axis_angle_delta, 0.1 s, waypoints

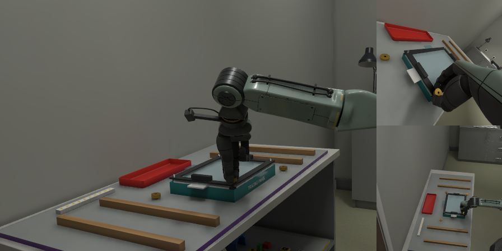R 591 -158 80, -1 1 -100, 7 -100 -1, 18, tips 21 37 148, 30 73 149, 8 75 149, -13 49 76. Base. Camera 454 878 370, 22 -96 -15, -97 -22 -6

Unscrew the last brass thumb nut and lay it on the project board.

position: -0.2 0.0 0.0; rotation: 0.00 -0.01 1.00 34.6; gripper: 0.2; thumb: -0.1 1.4 -0.4; index: -0.1 -0.5 -0.2; middle: 0.0 -0.6 -0.3; ring: 0.0 0.1 -0.5
base: 0.0 -0.1 0.0
